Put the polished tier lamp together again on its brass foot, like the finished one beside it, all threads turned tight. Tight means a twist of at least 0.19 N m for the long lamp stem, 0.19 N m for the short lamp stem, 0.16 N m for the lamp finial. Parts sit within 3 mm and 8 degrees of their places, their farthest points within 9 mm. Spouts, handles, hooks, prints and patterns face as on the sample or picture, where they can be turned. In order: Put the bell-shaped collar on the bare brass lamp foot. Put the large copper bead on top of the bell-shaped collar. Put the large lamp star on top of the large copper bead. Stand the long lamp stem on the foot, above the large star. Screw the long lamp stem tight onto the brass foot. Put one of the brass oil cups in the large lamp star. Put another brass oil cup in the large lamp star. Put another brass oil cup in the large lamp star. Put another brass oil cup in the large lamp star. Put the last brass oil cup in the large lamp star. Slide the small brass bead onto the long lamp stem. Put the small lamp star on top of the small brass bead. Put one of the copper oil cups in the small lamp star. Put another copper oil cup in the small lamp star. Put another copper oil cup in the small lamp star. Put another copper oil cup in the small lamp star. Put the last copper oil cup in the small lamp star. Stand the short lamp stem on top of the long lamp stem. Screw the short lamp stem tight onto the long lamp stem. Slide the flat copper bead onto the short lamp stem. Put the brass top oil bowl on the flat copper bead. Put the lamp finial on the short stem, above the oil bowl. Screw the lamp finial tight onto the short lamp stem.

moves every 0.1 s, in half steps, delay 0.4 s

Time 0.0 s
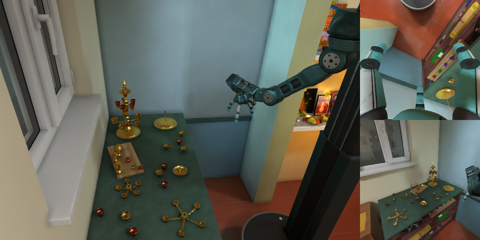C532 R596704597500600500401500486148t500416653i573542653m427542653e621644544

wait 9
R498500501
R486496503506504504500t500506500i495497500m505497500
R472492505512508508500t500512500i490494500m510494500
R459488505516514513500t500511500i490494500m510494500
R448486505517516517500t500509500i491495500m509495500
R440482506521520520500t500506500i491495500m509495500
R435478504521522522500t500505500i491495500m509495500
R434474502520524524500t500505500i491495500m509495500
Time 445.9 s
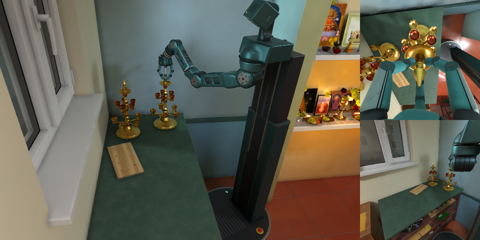C532 R479669653499600500588500453024t500479652i518510652m483510652e532651608

R500500500498398501500t500505500i497498500m503498500
R500496500499404503500i497498500m504498500
R499498498501428502500t500505500i496498500m504497500
Rt500499500i496498500
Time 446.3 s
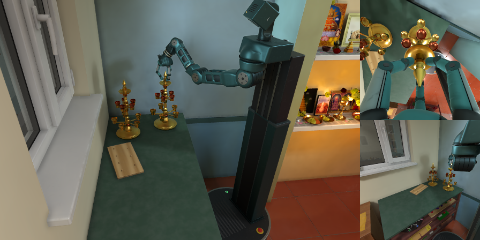C532 R479669653500600501600500510030t500476652i520512652m480511652e534647612

R502500499500514500500t500503499i498499499m503498499
R503500501500556500500t500506497i494496496m507496496
R503502501500582500500t500509496i492495495m509495495
R502500499500596500500t500507497i493496497m507496496
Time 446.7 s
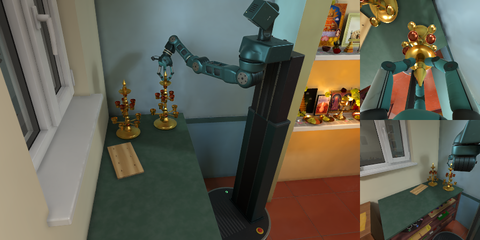C532 R479669653500600500577500563023t500480653i518510652m483510653e534632616

R502500499500604500500t500504498i496497498m505497497
R502500499500608500500t500501500i499499500m501499500
R502500499500600500500t500499500i501500500m499500500
R502500499500560500500t500499500i501501500m499501500
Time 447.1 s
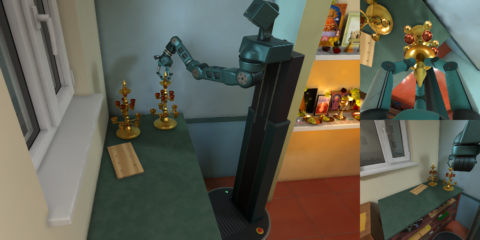C532 R479669653500600500596500526021t500481652i516509652m485509652e534641615

Rt500498500i502501500m498501500
Rt500497500i502501500m498501500
Rt500496500i503502500m497502500
Rm496502500
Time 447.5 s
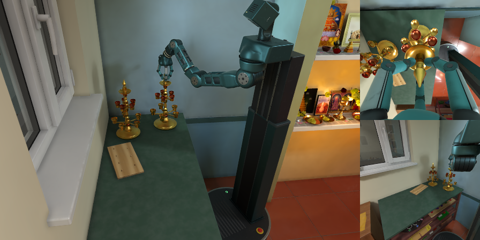C532 R479669653500600500590500456023t500480653i517510652m483510653e532651609

hold
R499498498500492500500
R499498498500456500500i501501500
R500500500500416500500
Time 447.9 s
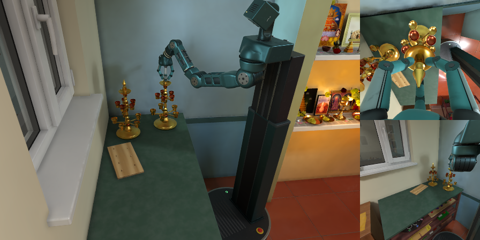C532 R479669653500600500589500454029t500476653i520511652m481511652e532652608

R501500502500396500500
R501500502500392500500t500503500i498499501m502499500
R501498502498398501500t500505500i497498501m504497500
R500498500499406503500t500505500i496498500
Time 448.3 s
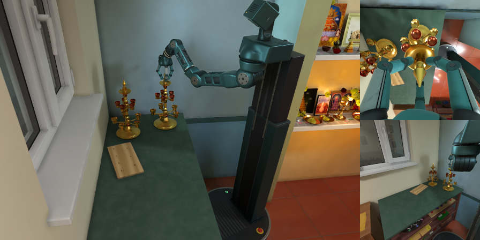C532 R479669653500600500596500473033t500475653i521512652m478512652e532651609

R499498498499434503500t500505500i495497500m504497500
Rt500500499i495497500m505497500
R501500502500518500500t500503499i496498499m503498499
R501500502502558499500t500506497i493496496m507496496
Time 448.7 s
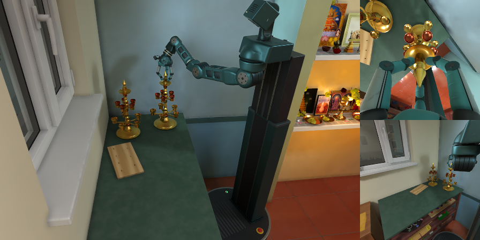C532 R479669653500600500589500546028t500478653i520511653m481511653e534639615

R500502500502582499500i493496496
R500502500500596500500t500507497i493496496m508496496
R502500499500606500500t500505499i495497498m505497498
R502500499500608500500t500501500i499499500m501499500
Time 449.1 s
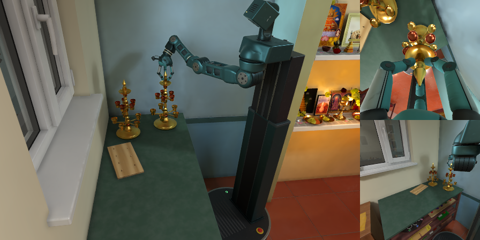C532 R479669653500600500584500554022t500480652i517510653m484510653e534632616

R500500500500598500500t500499500i501500500m499500500
R500500500500558500500t500498500i501501500m499501500
R502500499500508500500t500498500i502501500m498501500
R502500499501452497500t500497500i502501500m498501500
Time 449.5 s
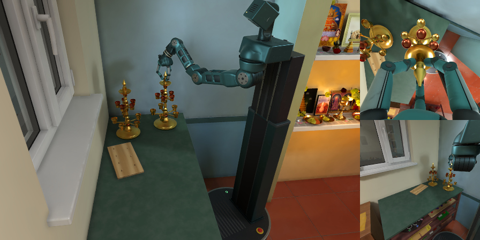C532 R479669653500600500599500487021t500481652i516509652m484509652e534647612

R503500501501412497500t500496500i503502500m497502500
R501500502500394500500t500497500i503502500m497502500
R500500500499392503500t500504500i496498500m503498500
R499498498499398503500
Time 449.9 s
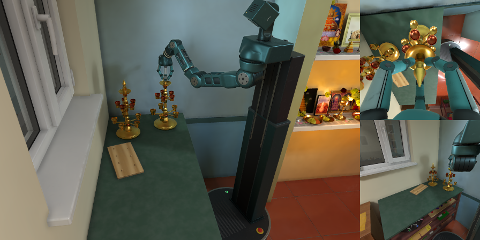C532 R479669653500600500591500459026t500478652i518510653m482510652e532651608

R500498500498406501500t500505500
R500498500498438501500t500505500i496498500m504498500
R499500498500478500500t500503498i495497497m504498498
R500500500500524500500t500506497i491495495m508496496
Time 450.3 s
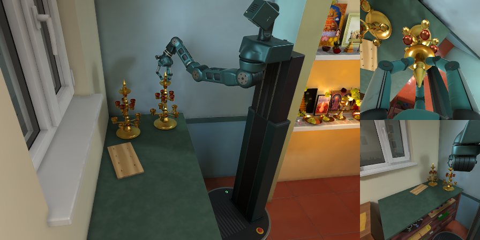C532 R479669653500600501595500532027t500478652i519511653m481511653e534644614

R500500500500560500500t500508496i488493493m510494494
R500500500500584500500t500506497i491495495m507496496
R499500498502598499500i493496497m506497497
R499500498502606499500t500503498i496497498m504498498
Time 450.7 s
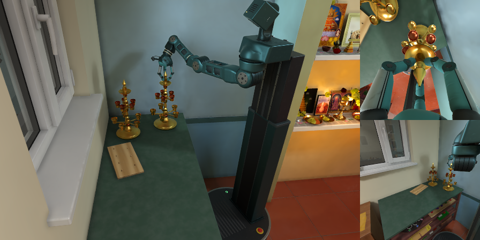C532 R479669653500600500579500562022t500480653i516509653m484509653e534631616

R499498498500608500500t500501500i499499500m501499500
R500498500501594502500t500499500i501500500m499500500
R500500500500552500500t500499500i501501500m499501500
R500500500500502500500t500498500i502501500m499501500
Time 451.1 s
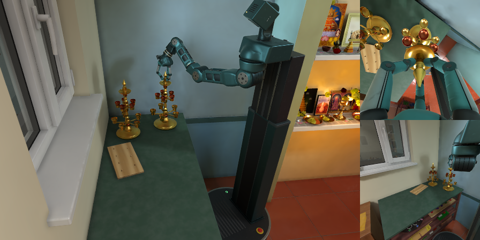C532 R479669653500600500600500504021t500480652i516509652m484509652e534645613

R500500500501446497500t500497500i502501500m498501500
R500500500502408499500t500497500i503502499m497502499
R501500502500394500500i504502500m497502500
R503500501498394501500t500504500i495497500m504498500
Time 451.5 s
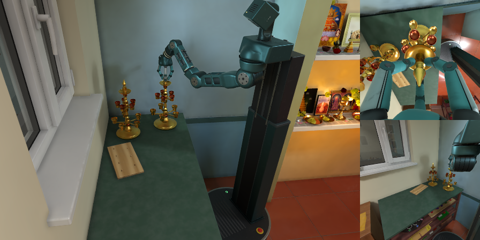C532 R479669653500600500589500454024t500479652i517510653m483510652e532652608

R500498500498400501500i496498500m503498500
R499498498499408503500i495497500m504498500
R499498498499440503500t500501500i498499499m501500500
R499500498500482500500t500503498i494496497m504497498
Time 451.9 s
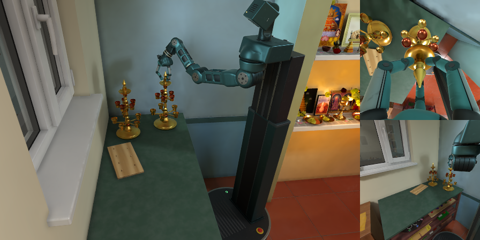C532 R479669653501600501599499515031t500476652i520512652m480511652e534646612

R500500500500528500500t500506497i489494495m508495496
R499500498500564500500t500507497i490494495m509495496
R499500498500586500500t500505498i492496496m506497497
R499500498500598500500
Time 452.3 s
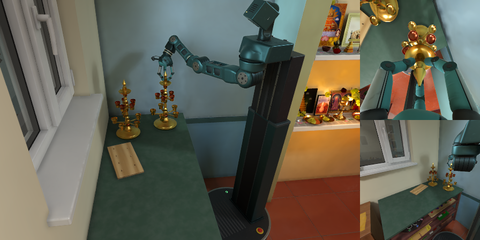C532 R479669653499600500577501564023t500479653i517510653m483510652e534632616

R499500498500606500500t500503499i496498498m503498498
R499498498502608499500t500501500i499500500m501500500
R500498500502592499500t500499500i501500500m499500500
R500500500500548500500t500498500i501501500m499501500
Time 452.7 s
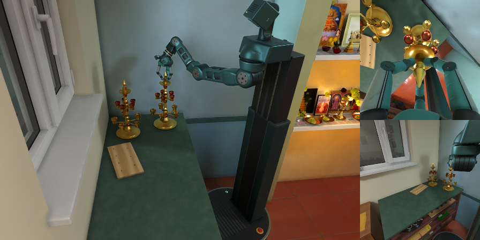C532 R479669653500600500598500521020t500480652i516509652m485509652e534642614

R500500500t500498500i502501500m498501500
Rt500497500i502501500m498501500
Rt500498500i502501500m497501500
Rt500499500i502501500
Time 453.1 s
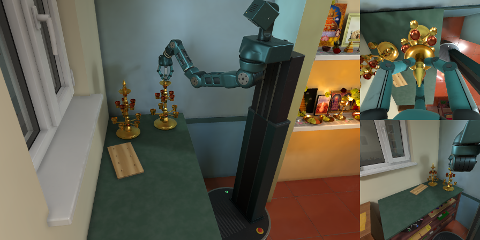C532 R479669653500600500589500454023t500479652i517510653m483510652e532651609

Ri503502500m498501500
R499500498500482500500t500499500m498501500
R500500500500442500500
R503500501500408500500
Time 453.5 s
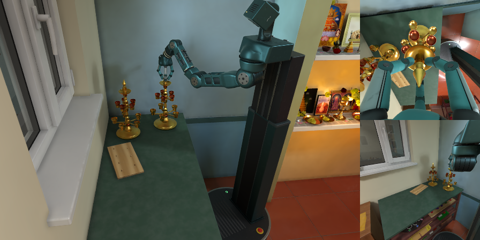C532 R479669653500600500589500454028t500476652i519511653m481511652e532651608

R503500501500394500500
R501498502500396500500t500504501i495497500m503498501
R498498501498402501500t500504500
R499498498499410503500t500505500i495497500m504498500
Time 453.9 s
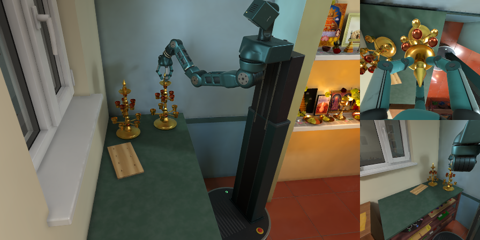C532 R479669653500600500598500479032t500475652i521512653m479512652e532650610

R499500498499444503500t500506500i495497500m505497500
R500500500500486500500t500502499i496498498m503498498
R501500502500532500500t500505498i492495496m506496497
R502502499500566500500t500505497i491495495m507496496
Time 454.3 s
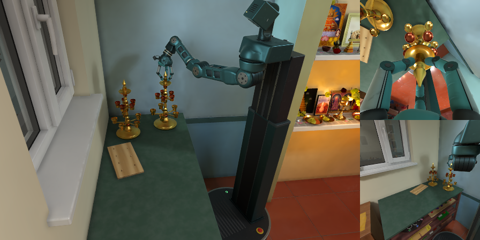C532 R479669653500600500587500550026t500479653i518510653m481511653e534638615

R502500499500588500500t500507497i491495496m507496497
R502500499500600500500t500507497i491495496m507496497
R502500499500606500500t500504499i495497498m504498499
R501500497500608500500t500501500i499500500m501500500
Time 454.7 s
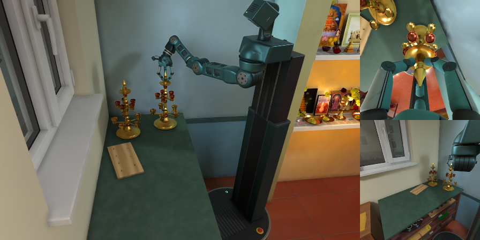C532 R479669653500600500586500551022t500480653i516509653m484509652e534634616

R501500497500588500500t500499500i501501500m499500500
Rt500498500i502501500m499501500
R500500500501490497500t500498500i502501500m498501500
R500500500501438497500t500497500i502501500m497502500
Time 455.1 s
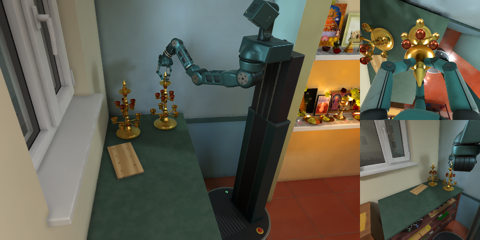C532 R479669653500600500598500481021t500480653i516509653m484509652e534648611

R502500499500404500500t500497500i503502500
R503500501498392501500i503502500m497502500
R501498502498394501500t500506499i495497499m504498500
R498498501499402503500t500506499i495497499m504498500
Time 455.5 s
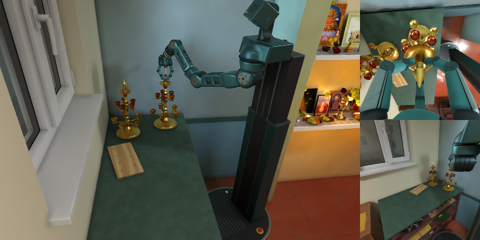C532 R479669653500600500593500463026t500478653i518511653m482510652e532651608

R497498499501414502500t500506500
R501498497500448500500t500501500i499499500m501500500
R502498499500490500500t500503498i495497497m505497497
R501500502500536500500t500506496i490494495m509495495
